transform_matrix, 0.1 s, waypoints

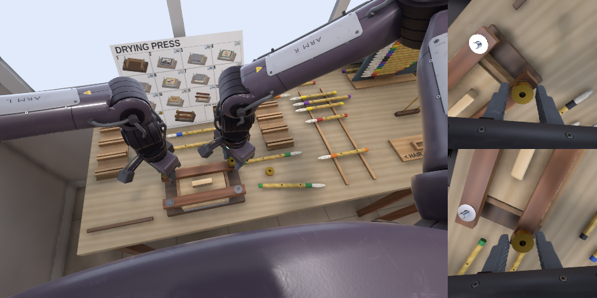R 413 -100 879, 0 0 -100, 87 49 0, 37. L 414 97 880, 0 -1 -100, 73 68 0, 37. Base. Head -12 59. Camera 123 -14 1456, 50 -10 -86, -20 -98 0
right matrix: -0.494 0.869 -0.002 0.413 0.869 0.494 0.001 -0.100 0.002 -0.002 -1.000 0.879; gripper: 0.037
left matrix: -0.681 0.732 0.000 0.414 0.732 0.681 -0.006 0.097 -0.004 -0.004 -1.000 0.880; gripper: 0.037
base: 0.000 0.000 0.000
head: -0.202 1.030

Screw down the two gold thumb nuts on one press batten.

right matrix: -0.841 0.541 -0.003 0.414 0.541 0.841 0.000 -0.100 0.003 -0.002 -1.000 0.879
left matrix: -0.939 0.343 0.002 0.415 0.343 0.939 -0.004 0.097 -0.003 -0.003 -1.000 0.880
head: -0.199 1.027
